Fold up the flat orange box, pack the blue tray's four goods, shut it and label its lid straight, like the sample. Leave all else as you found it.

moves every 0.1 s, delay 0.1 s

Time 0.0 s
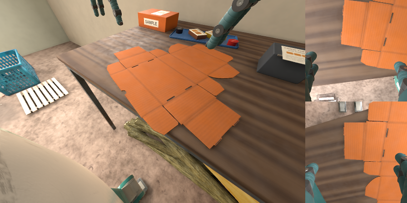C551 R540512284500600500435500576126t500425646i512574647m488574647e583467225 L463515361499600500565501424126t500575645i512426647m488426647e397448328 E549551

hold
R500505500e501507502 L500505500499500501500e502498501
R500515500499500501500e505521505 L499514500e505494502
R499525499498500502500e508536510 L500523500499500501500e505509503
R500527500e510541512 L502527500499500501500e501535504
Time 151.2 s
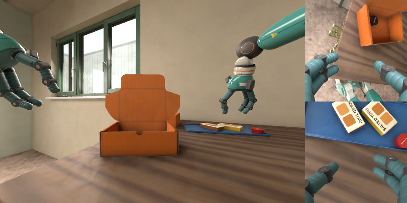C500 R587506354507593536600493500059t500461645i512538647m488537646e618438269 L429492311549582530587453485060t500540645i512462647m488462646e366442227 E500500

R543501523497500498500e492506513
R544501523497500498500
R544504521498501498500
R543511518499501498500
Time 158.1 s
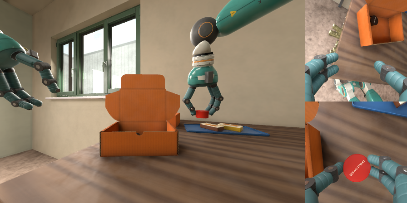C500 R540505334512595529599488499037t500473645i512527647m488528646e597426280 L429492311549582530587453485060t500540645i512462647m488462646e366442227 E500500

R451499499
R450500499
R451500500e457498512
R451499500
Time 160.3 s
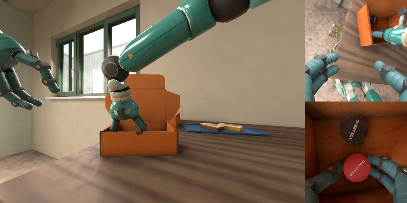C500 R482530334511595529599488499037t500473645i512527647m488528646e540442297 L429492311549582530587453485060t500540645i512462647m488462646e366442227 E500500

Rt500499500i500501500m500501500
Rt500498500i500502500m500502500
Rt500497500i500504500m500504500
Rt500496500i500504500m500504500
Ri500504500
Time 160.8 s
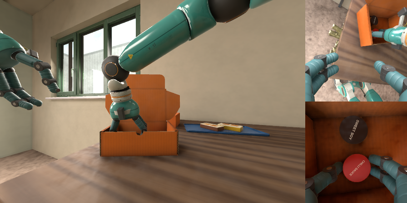C500 R482530333511595529599488499044t500469646i512530647m488530647e540442297 L429492311549582530587453485060t500540645i512462647m488462646e366442227 E500500

hold
Rt500498500
Rt500499500
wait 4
R500499500
R500492500
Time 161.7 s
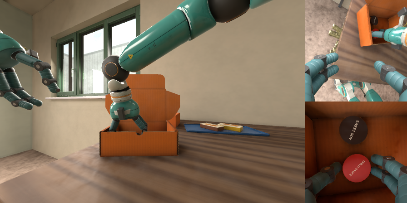C500 R482530333511595529599488499049t500466645i512533647m488533647e540442297 L429492311549582530587453485060t500540645i512462647m488462646e366442227 E500500

R500483499
R500470498
R500459499e506476491
R501455498
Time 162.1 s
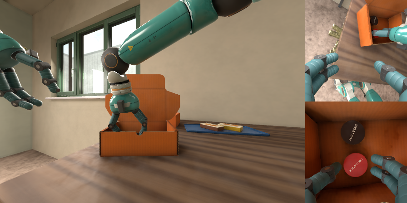C500 R482523333511595529599489499049t500466645i512533647m488533647e541438296 L429492311549582530587453485060t500540645i512462647m488462646e366442227 E500500

R505456498t500496500i500504500m500504500
R520471499500499500500t500488500i500512500m500512500
R535487500501497500500
R545496501501497500500
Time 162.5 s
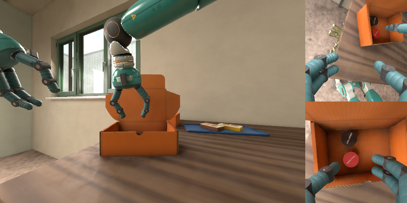C500 R485506332511595530599489500058t500462646i512537647m488537647e547428293 L429492311550582530587453485060t500540645i512462647m488462646e366442227 E500500

R547499501501497501500e546491495
R549500501501497500500e547492492
R549500501501497500500e547496491
R549500501501497500500e547499489
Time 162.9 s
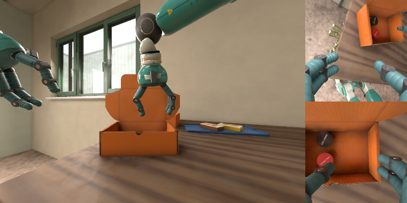C500 R503505333509594532599490504072t500455645i512544647m488544647e567424290 L429492311550582530587453485060t500540645i512462647m488462646e366442227 E500500

R549501501501497500500e546500486
R549501501501497500500
R548500501502497500500
R548500503502497500500
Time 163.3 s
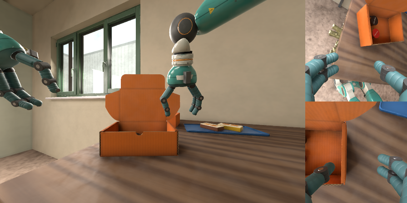C500 R524505333507594534599490508073t500455645i512545647m488544647e587425284 L429492311550582530587453485060t500540645i512462647m488462646e366442227 E500500

R547500506501496501500
R544501511502495501500e535510479
R542502517503494500500e529510481
R539501524503493500500e524512485
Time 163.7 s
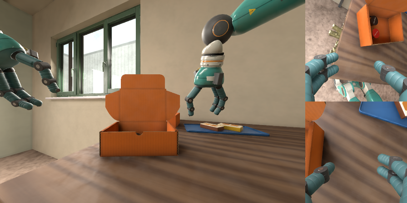C500 R547505336503593537598491515073t500455645i512545647m488544647e605429275 L429492311550582530587453485060t500540645i512462647m488462646e366442227 E500500

R537502530503492501500e520513489
R536502533504491502500e516514492
R535502534505490501500e512513495
R535502534505490501500e509512497
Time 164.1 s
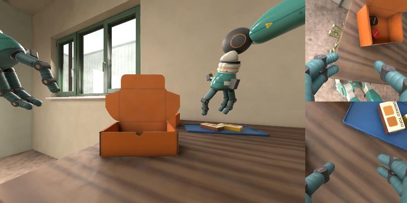C500 R563506348496591542596492526073t500455645i512545647m488544647e614435270 L429492311549582530587453485060t500540645i512462647m488462646e366442227 E500500

R534501534505491501500
R535502534504491501500
R535502534504490501500
R534502534505490502500
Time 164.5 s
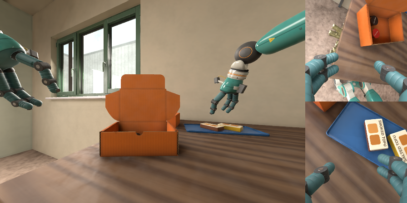C500 R576507361489588546592492537073t500455645i512545647m488544647e617440270 L429492311549582530587453485060t500540645i512462647m488462646e366442227 E500500

R534502534505490501500
R535502534505491501500
R535504533504491501500
R537509529503493501500
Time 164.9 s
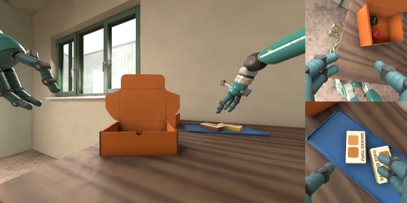C500 R591507376480585549586491550073t500455645i512545647m488544647e616448276 L429492311549582530587453485060t500540645i512462647m488462646e366442227 E500500

R536514524503496500500
R530515516
R521511509
R511506504
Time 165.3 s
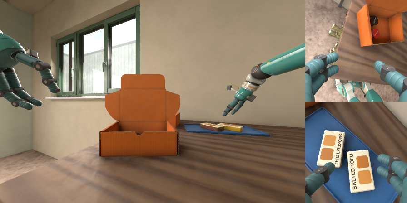C500 R607513388474582551582491557073t500455645i512545647m488544647e610459285 L429492311549582530587453485060t500540645i512462647m488462646e366442227 E500500

R503502502500500500500
hold
hold
R500507500
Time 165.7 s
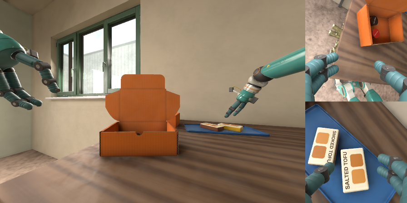C500 R610514389474582551582491557073t500455645i512545647m488544647e607462287 L429492311549582530587453485060t500540645i512462647m488462646e366442227 E500500

R500516500
R500525500
R500530500
R499527500
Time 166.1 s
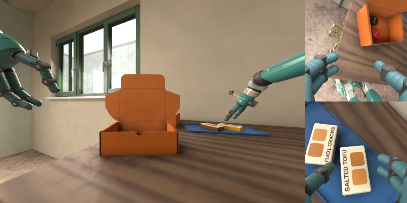C500 R610520389474582551582490557073t500455645i512545647m488544647e608465287 L429492311549582530587453485060t500540645i512462647m488462646e366442227 E500500

R499521500
R500515500
R501511500
R500506500
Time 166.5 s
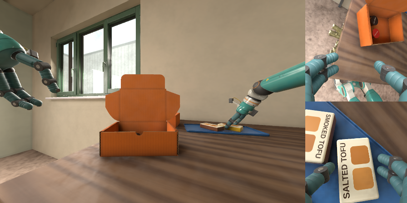C500 R610529389474582551582490557073t500455645i512545647m488544647e607470288 L429492311549582530587453485060t500540645i512462647m488462646e366442227 E500500

hold
hold
Rt500504500i500496500m500496500
Rt500512500i500488500m500488500
Rt500512500m500488500
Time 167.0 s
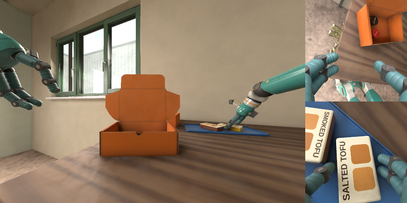C500 R609531389474582551582491557072t500455645i512544647m488544647e607471288 L429492311549582530587453485060t500540645i512462647m488462646e366442227 E500500

Rt500511500i500489500m500489500
Rt500501500i500501500m500500499
Rt500504499i500499499m500498499
Rt500507499i500497499m500496499
hold
Rt500510499i500493499m500492499
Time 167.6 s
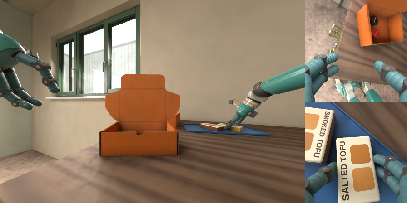C500 R609531389474582551582491557058t500462645i512537647m488537646e607471288 L429492311549582530587453485060t500540645i512462647m488462646e366442227 E500500

Ri500492499
hold
R501501500
R501500500
hold
R501498500
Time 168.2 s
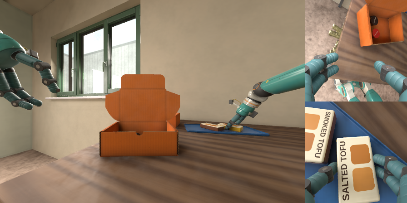C500 R609531389474582551582491557056t500463645i512536647m488536646e607471288 L429492311549582530587453485060t500540645i512462647m488462646e366442227 E500500

R500496500
R500493500
R500488500
R500481500
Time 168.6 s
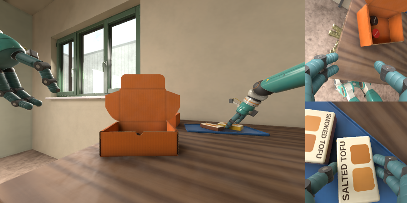C500 R610530389474582551582490557056t500463645i512536647m488536646e607470288 L429492311549582530587453485060t500540645i512462647m488462646e366442227 E500500

R500473500
R500471500e499482500
R500480500
hold
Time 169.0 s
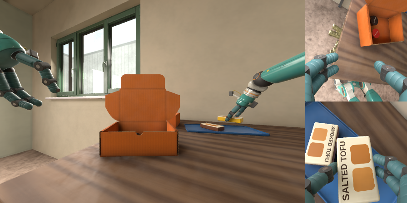C500 R610518389475582551582490557056t500463645i512536647m488536646e608464287 L429492311549582530587453485060t500540645i512462647m488462646e366442227 E500500

hold
R500500500
R499498499
R496493498
R492487496
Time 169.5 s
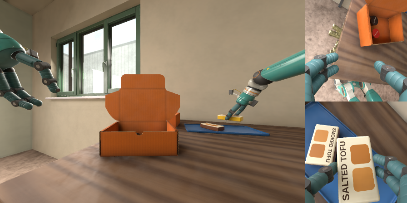C500 R610518389474582551582490557056t500463645i512536647m488536646e608463287 L429492311549582530587453485060t500540645i512462647m488462646e366442227 E500500

R484477493
R478470489
R472473482500503500500
R470482476500505500500
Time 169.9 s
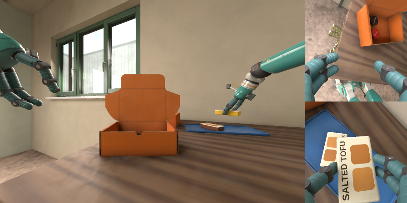C500 R603509386475582551582490557056t500463645i512536647m488536646e612455282 L429492311549582530587453485060t500540645i512462647m488462646e366442227 E500500

R468491471500507500500
R466498467500508500500
R465501465500509501500
R464501465499509501500e506484483
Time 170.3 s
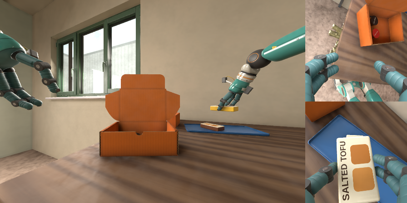C500 R592504376480582553586489549056t500463645i512536647m488536646e619445271 L429492311549582530587453485060t500540645i512462647m488462646e366442227 E500500

R464501465499509500500e502485488
R464501465499509500500
R465502465499510501500
R466501466500510501500
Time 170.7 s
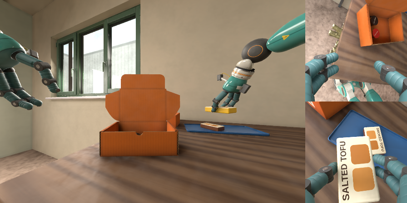C500 R576504361487582555592489538056t500463645i512536647m488536646e621439265 L429492311549582530587453485060t500540645i512462647m488462646e366442227 E500500

R466501466500509500500
R465501467500509500500
R464501469499509501500e484487512
R464500472499509501500
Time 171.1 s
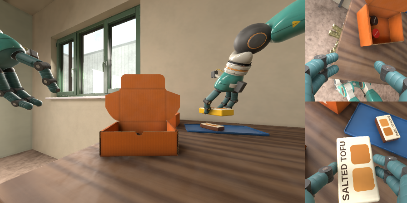C500 R560505344496582557597489523056t500463645i512536647m488536646e618436266 L429492311549582530587453485060t500540645i512462647m488462646e366442227 E500500

R461500479499508500500
R458500487500507500500
R455500495500506501500e458488529
R453500502500505501500e453489528
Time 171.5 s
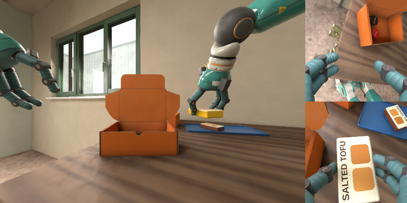C500 R543505335502582557599489511056t500463645i512536647m488536646e607430275 L429492311549582530587453485060t500540645i512462647m488462646e366442227 E500500

R452499506500504500500e450492526
R452499507499504500500e450496523
R452498507500504501500e450498519
R452499507500504500500e450500516
